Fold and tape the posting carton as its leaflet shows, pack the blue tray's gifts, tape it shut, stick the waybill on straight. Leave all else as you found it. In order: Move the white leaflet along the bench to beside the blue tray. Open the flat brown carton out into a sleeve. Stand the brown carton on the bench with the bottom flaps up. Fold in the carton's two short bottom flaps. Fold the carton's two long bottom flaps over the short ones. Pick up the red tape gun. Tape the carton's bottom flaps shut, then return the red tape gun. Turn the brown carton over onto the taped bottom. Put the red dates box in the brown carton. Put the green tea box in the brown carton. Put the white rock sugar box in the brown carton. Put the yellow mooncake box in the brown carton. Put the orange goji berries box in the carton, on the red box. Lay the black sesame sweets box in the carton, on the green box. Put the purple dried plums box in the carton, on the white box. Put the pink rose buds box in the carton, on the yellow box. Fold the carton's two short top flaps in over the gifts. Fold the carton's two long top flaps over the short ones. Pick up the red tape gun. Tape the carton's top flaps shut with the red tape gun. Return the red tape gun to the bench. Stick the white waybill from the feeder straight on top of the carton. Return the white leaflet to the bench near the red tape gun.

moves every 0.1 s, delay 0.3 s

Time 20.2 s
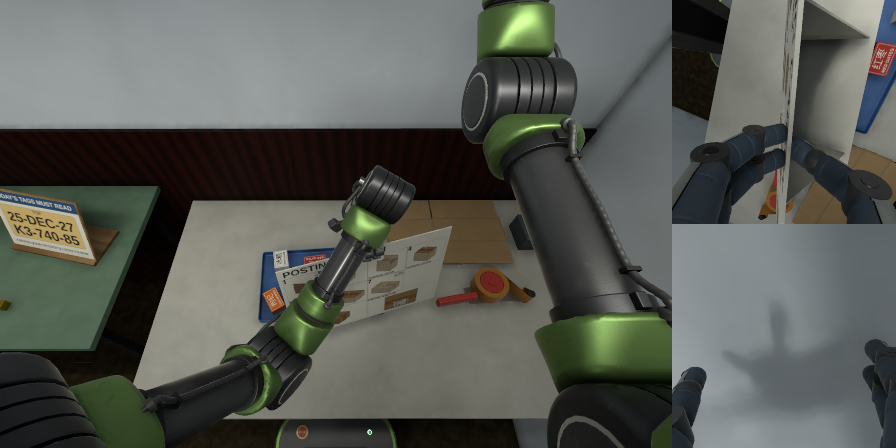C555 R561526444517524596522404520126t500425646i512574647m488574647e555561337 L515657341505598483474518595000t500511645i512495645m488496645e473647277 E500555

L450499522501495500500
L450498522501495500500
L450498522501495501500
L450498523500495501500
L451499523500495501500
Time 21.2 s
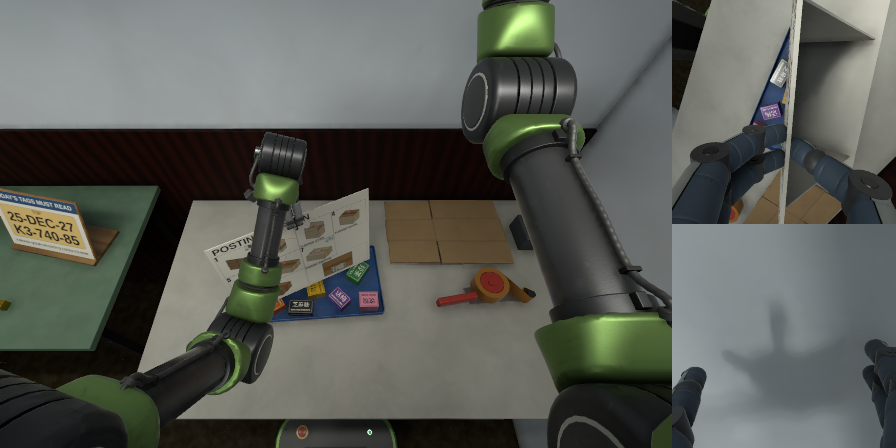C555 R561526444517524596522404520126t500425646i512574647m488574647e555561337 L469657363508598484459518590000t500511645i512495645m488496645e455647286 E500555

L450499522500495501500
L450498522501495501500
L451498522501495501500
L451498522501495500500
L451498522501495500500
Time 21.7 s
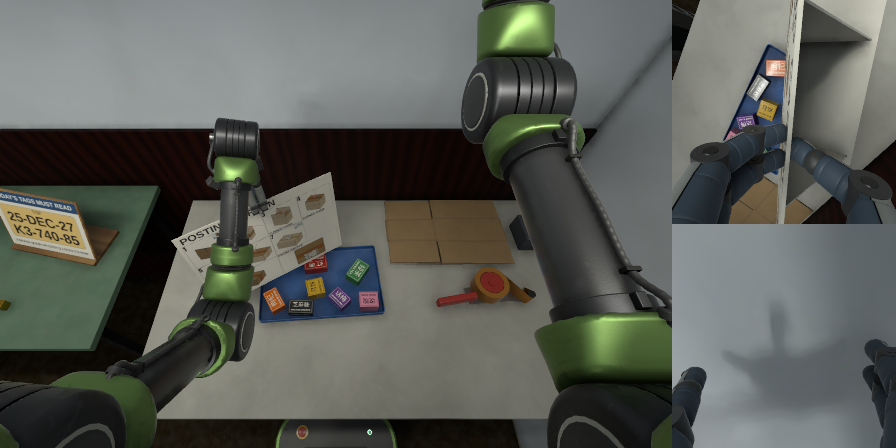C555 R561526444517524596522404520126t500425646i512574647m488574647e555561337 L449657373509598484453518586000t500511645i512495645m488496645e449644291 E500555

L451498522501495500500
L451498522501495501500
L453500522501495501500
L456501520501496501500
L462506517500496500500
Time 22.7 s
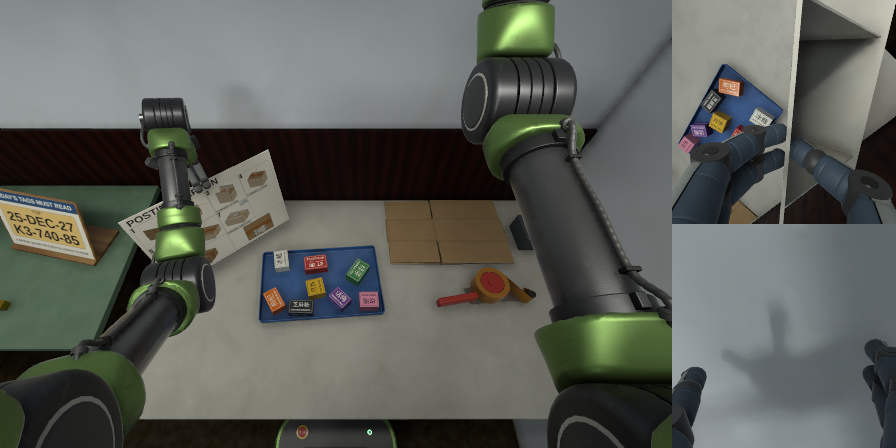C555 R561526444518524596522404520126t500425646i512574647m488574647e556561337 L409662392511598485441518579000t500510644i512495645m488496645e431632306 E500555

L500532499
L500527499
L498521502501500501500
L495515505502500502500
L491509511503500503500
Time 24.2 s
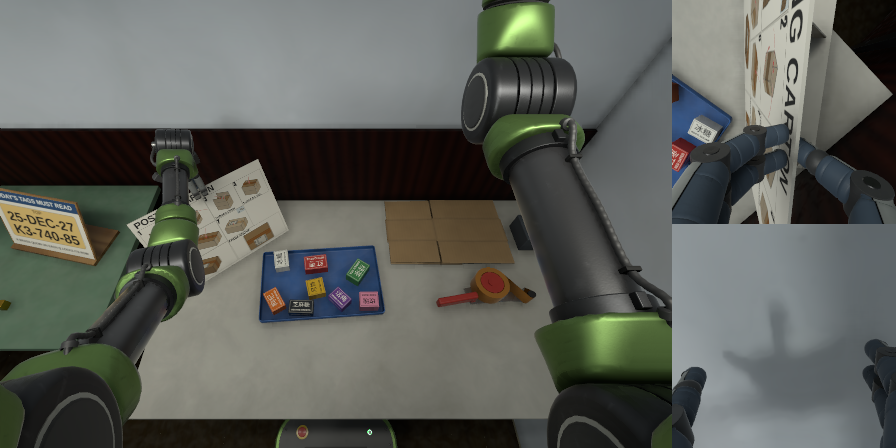C555 R561526444518524596522404520126t500425646i512574647m488574647e556561337 L396686408503600496440505580000t500512645i512496645m488497644e427626311 E500555

Lt500484493i500506498m500506498
L501501499
hold
hold
L502502498t500488495i500505499m500504499
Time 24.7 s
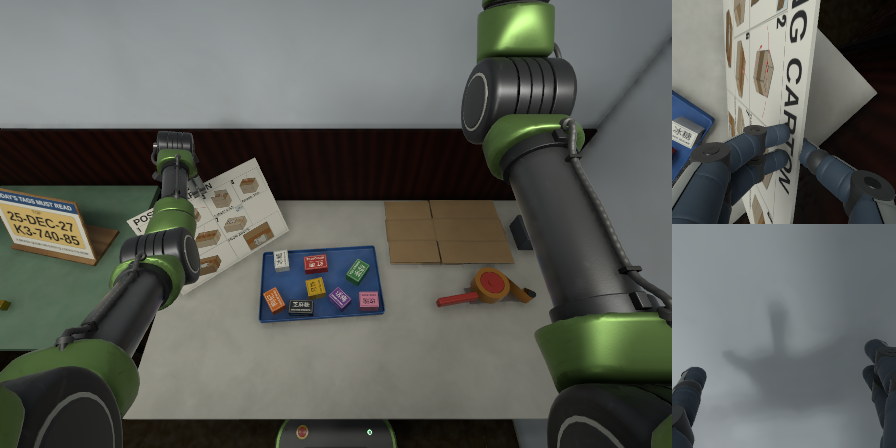C555 R561526444518524596522404520126t500425646i512574647m488574647e556561337 L393689412500600500440500580000t500514645i512496645m488497644e426622314 E500555

Lt500496499i500502500m500501500
Lt500501500i500499500m500499500
Lt500502500i500498500m500498500
L501500498t500503500i500496500m500496500
L501496498t500504499i500495500m500495500
L501484498t500511500i500483501m500483501
L501472497i500483502m500482502
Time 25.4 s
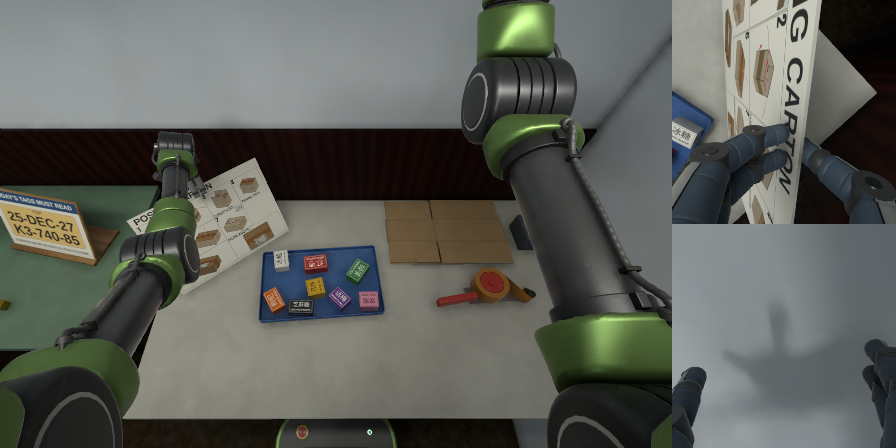C555 R561526444518524596522404520126t500425646i512574647m488574647e555561337 L393689412500600500440500580004t500516646i512495645m488495645e426622314 E500555

L501464497t500506500i500486501
L501464497
L501475498i500497500
L501487499m500498500
hold
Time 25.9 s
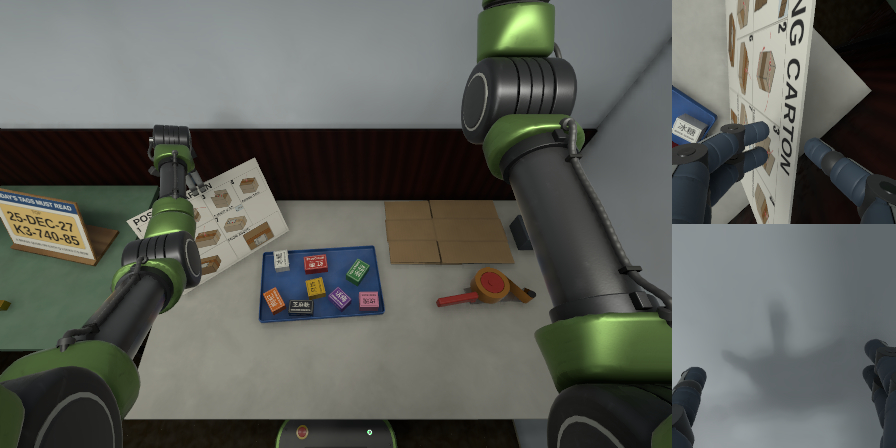C555 R561526444518524596522404520126t500425646i512574647m488574647e556561337 L393682412500600501440500580031t500526646i512478646m488478646e426624313 E500555

L500498499
hold
hold
hold
L502499498
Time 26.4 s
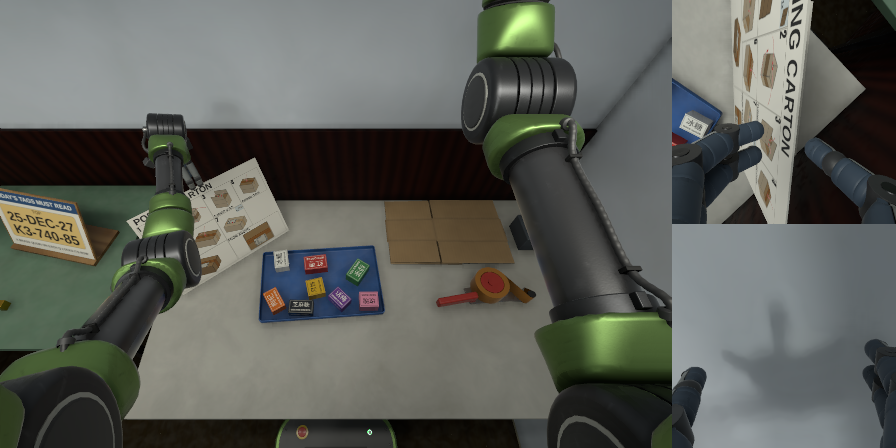C555 R561526444518524596522404520126t500425646i512574647m488574647e556561337 L393675412500600500440500580034t500526645i512475646m488474646e426623313 E500555

hold
hold
hold
R505495498502502499500t500504500i500496500m500496500 L516494500498502500500t500505500i500495500m500496500
R510490497504505499500t500505500i500495500m500495500 L533489501497504500500t500513500i500487500m500488500
R517485496507508498500 L553489501495506500500t500520500i500479500m500480500
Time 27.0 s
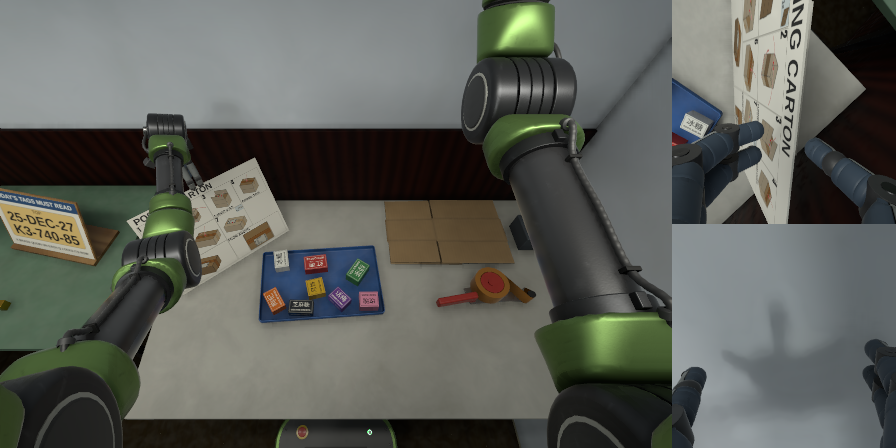C555 R561526444518524596522404520126t500425646i512574647m488574647e555561337 L393676412500600500440500580034t500526645i512475646m488474646e426623313 E500555

R522484494508510498500t500504500i500496500m500496500 L565494499495507500500t500525500i500475500m500475500
R525484492507511497500t500504500i500496500m500496500 L573502497496507499500t500525500i500473500m500473500
R525484489506512497500t500504500i500496500m500496500 L574510495498507498500t500520500i500480500m500480500
R523485487506512497500t500504500i500496500m500496500 L572518492499507496500t500515499i500484499m500484499
R521487486505511497500t500504500i500496500m500496500 L570523490500506495500
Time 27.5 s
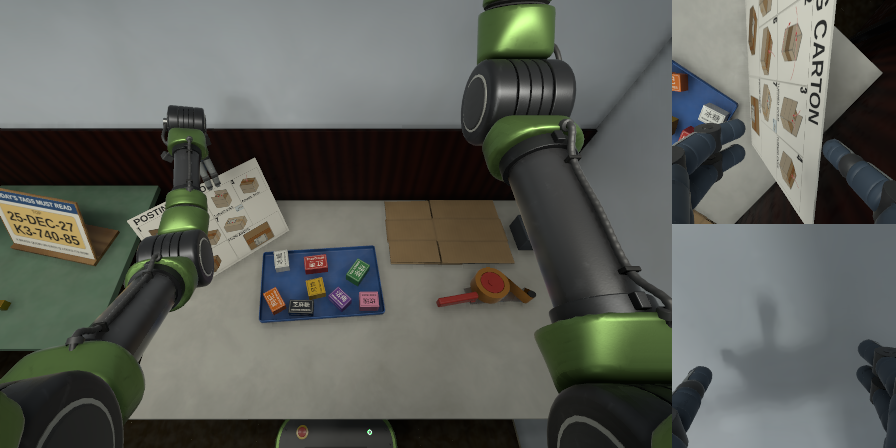C555 R567521443527516595521403510119t500431646i512567647m488567647e556562337 L412673412500600495446504584081t500550646i512452647m488452647e436624314 E500555

R520488485504511497500t500504500i500496500m500496500 L568526488501506495500
R520489484504511497500t500504500i500496500m500496500 L568528486503506495500t500502500
R519489483504511497500t500504500i500496500m500496500 L568528485504507495500
R519489483504511497500t500504500i500496500m500496500 L568528483504507494500
R518488483504511497500t500504500i500496500m500496500 L568526482504507493500
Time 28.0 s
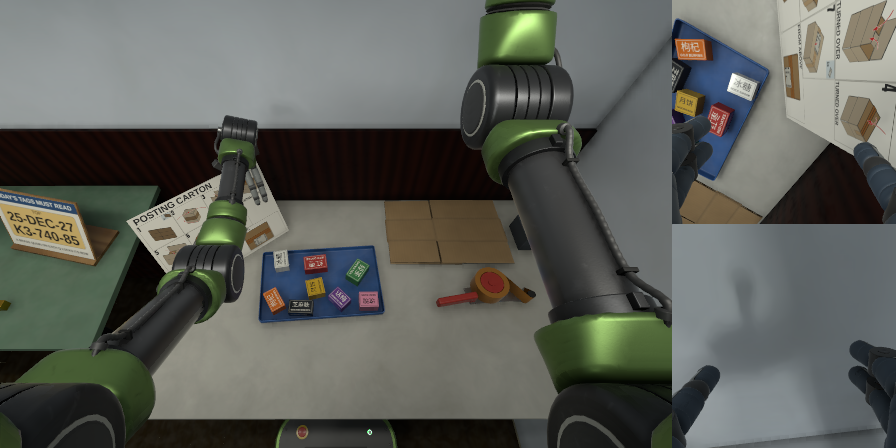C555 R578514438544507590517401499105t500438646i512561647m488561647e556563337 L444682409505600494455508589119t500568645i512432646m488432646e448631309 E500555

R517487482504511498500t500504500i500496500m500496500 L568525480504508493500
R517486482504511498500t500504500i500496500m500496500 L568522479504509493500
R518484482504511499500t500504500i500496500m500496500 L568520479504510494500
R519483481503511499500t500504500i500496500m500496500 L568517478504510494500
R521482481503511500500t500504500i500496500m500496500 L569516478504510494500
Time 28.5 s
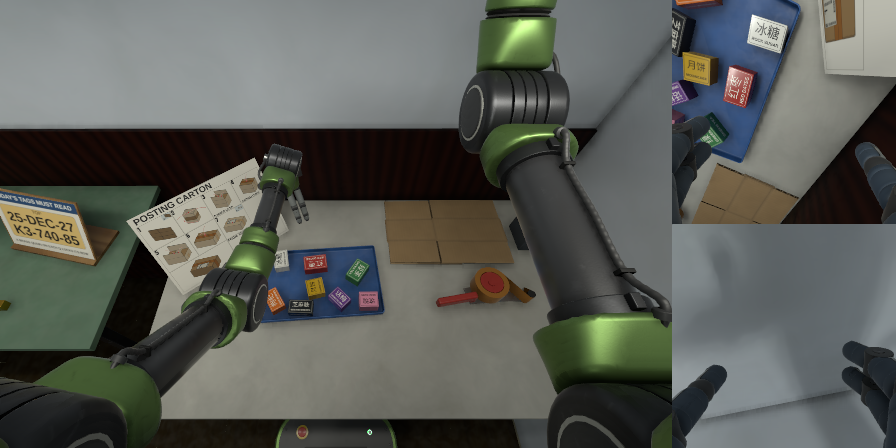C555 R586510432557500582513401491095t500443646i512555647m488555647e555565337 L472693403513599499465506593120t500569645i512432646m488432646e455637301 E500555

R523480480502510500500t500504500i500496500m500496500 L570515478503511494500
R525479480501510501500t500504500i500496500m500496500 L568514478503511494500
R525480480499509502500t500504500i500496500m500496500 L560512481502510495500
R522483483499508503500t500504500i500496500m500496500 L548510484501509496500
R514488488499505502500t500504500i500496500m500496500 L529505490
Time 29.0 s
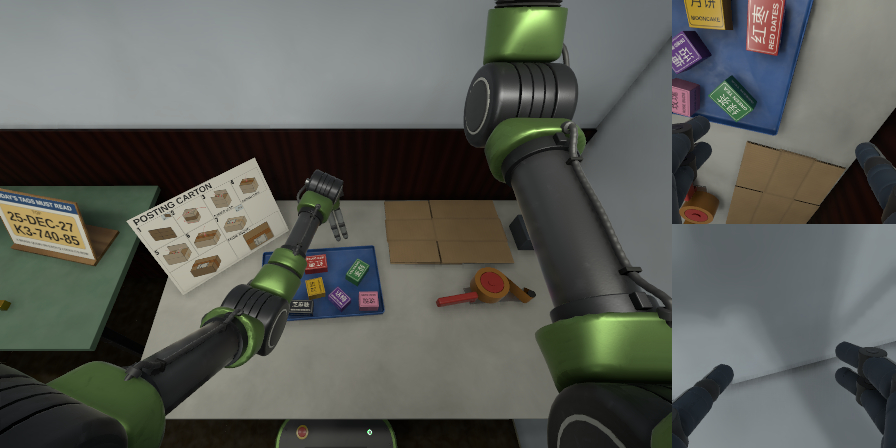C555 R595503424570496572510402485083t500449646i512550647m488550647e557562337 L503702394521598501481503598120t500569645i512432646m488432646e464640294 E500555

Rt500504500i500495500m500495500
Rt500504500i500495500m500495500
Rt500504500i500495500m500495500 L498499499
Rt500505500i500495500m500495500
Rt500505500i500495500m500495500
